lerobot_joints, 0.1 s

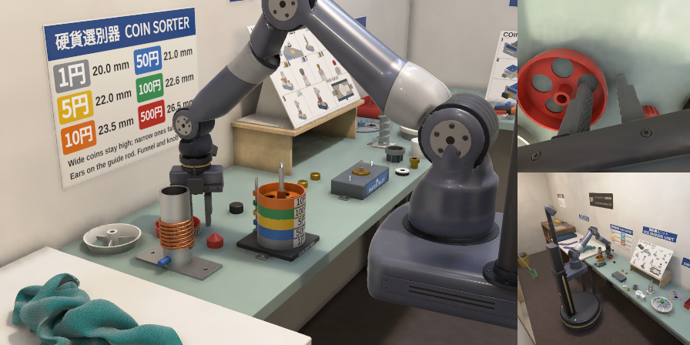R joints 3 61 71 0 49 -118, 595 -28 29, -1 0 -100, -90 -43 1, 28. Torso joints 518. Base. Camera -88 1067 586, 41 -85 -33, -90 -44 -1
{"j1.pos": 2.9, "j2.pos": 61.1, "j3.pos": 70.5, "j4.pos": -0.3, "j5.pos": 48.6, "j6.pos": -117.9, "grip.pos": 26, "t1.pos": 518.4, "forward.pos": 0.0, "left.pos": 0.0, "turn_left.pos": 0.0}

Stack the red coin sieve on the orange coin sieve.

{"j1.pos": 3.0, "j2.pos": 62.2, "j3.pos": 70.4, "j4.pos": -0.3, "j5.pos": 47.6, "j6.pos": -118.0, "grip.pos": 26, "t1.pos": 518.5, "forward.pos": 0.0, "left.pos": -0.1, "turn_left.pos": 0.0}
